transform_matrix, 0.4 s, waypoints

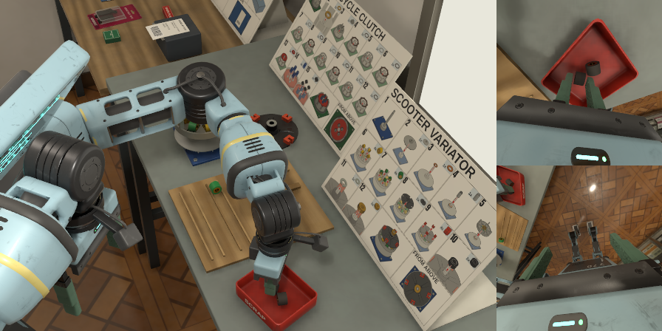R 365 -20 1204, 0 0 -100, 0 -100 0, 110. L 538 272 874, 0 0 -100, 4 -100 0, 26. Base. Camera 750 -457 1946, -24 67 -70, 94 34 0
right matrix: 1.000 0.001 0.001 0.365 0.001 -1.000 0.001 -0.020 0.001 -0.001 -1.000 1.204; gripper: 0.110
left matrix: 0.999 0.041 0.004 0.538 0.041 -0.999 0.002 0.272 0.004 -0.002 -1.000 0.874; gripper: 0.026
base: 0.000 0.000 0.000

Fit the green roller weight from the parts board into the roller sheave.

left matrix: 0.999 0.040 0.004 0.537 0.040 -0.999 0.002 0.272 0.004 -0.002 -1.000 0.903
